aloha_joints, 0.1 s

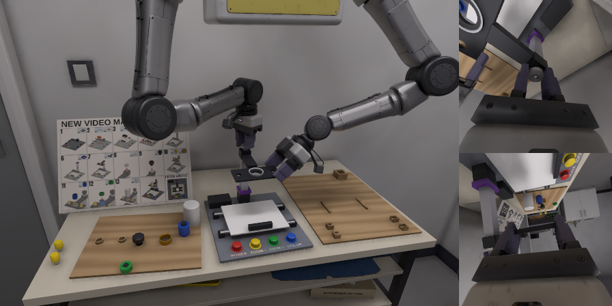R joints -29 38 -63 113 13 -26 -34, -22 -39 194, 1 71 -71, -100 3 1, 63. L joints -17 15 -62 120 -9 -98 0, 99 18 238, 1 0 -100, 88 48 1, 26. Torso joints 651. Base. Camera -713 288 584, 88 -24 -41, -25 -97 1
[-0.303, 0.268, -1.077, 2.101, -0.153, -1.715, -0.001, 0.28, -0.511, 0.655, -1.101, 1.964, 0.230, -0.459, -0.588, 0.67, 0.651, 0.000, 0.000, 0.000]

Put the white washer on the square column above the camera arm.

[-0.302, 0.270, -1.075, 2.077, -0.150, -1.690, 0.002, 0.24, -0.513, 0.659, -1.101, 1.964, 0.227, -0.447, -0.591, 0.60, 0.651, 0.000, 0.000, 0.000]
